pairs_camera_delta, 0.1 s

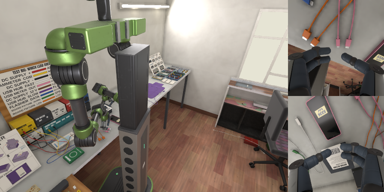R -339 106 1454, -2 86 51, -78 31 -55, 20, tips 0 -19 129, 12 18 131, -12 18 130. L -314 266 1317, 4 89 45, 23 -44 86, 23, tips 0 21 130, 12 -20 130, -12 -20 131. Base. Camera 1757, 2 -86 -50

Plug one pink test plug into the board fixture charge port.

R: position x=+0 y=+0 z=+0 grip=-1 thumb thumb_x=+0 thumb_y=-1 thumb_z=+0 index index_x=+0 index_y=+1 index_z=+0 middle middle_x=+0 middle_y=+0 middle_z=+0 | L: position x=+9 y=+7 z=+8 rotation rx=+0.6 ry=-3.2 rz=-1.6 grip=-1 thumb thumb_x=+0 thumb_y=+0 thumb_z=+0 index index_x=+0 index_y=+0 index_z=+0 middle middle_x=+0 middle_y=+0 middle_z=+0
